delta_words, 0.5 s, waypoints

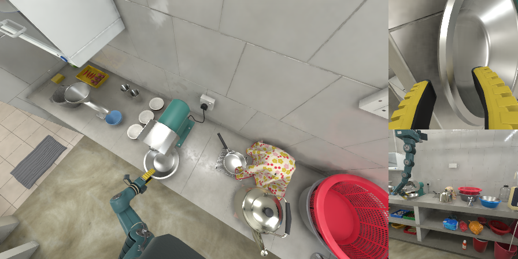R -273 884 35, 40 70 58, 39 -71 58, 50. Base. Camera 939, 0 93 36, 100 0 0

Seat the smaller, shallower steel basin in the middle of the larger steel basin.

R right 4 down 8 away 6 tipaway 0 close 1 B500500500
